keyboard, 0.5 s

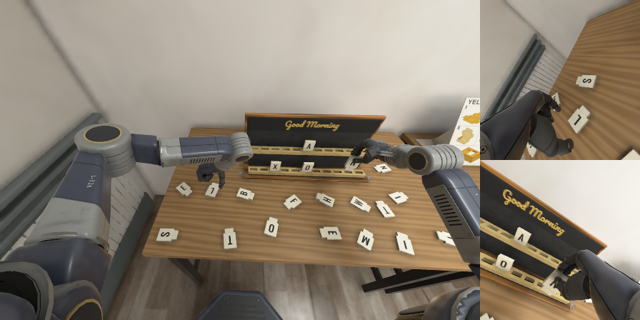R 422 455 428, -7 97 23, 14 -22 96, 4, tips 18 51 120, 22 69 126, 4 69 126, -10 40 66, -21 39 60. L -106 534 393, -6 99 -15, 87 -3 -49, 38, tips 15 -10 124, 15 -83 125, 6 -43 74, -10 -40 66, -21 -39 59. Base. Camera 1417, 0 72 69, 100 0 0

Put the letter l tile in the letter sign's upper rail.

R> d46 f14 w31 i7 q6 l6 x4 L> a5 f35 w17 k10 q11 j6
